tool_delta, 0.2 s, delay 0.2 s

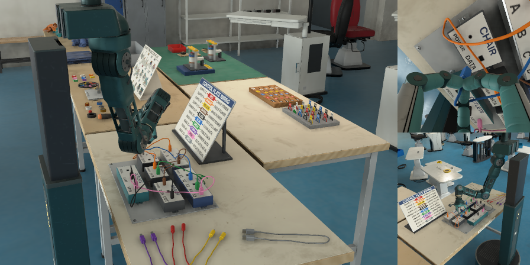R -244 808 1860, -16 98 -6, 75 8 -65, 1, tips 0 -10 136, 6 3 135, -8 5 137. Base. Camera 1744, 0 37 93, 100 0 0

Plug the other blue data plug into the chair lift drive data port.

R505511518503495501499t500503497i498499498m506497496
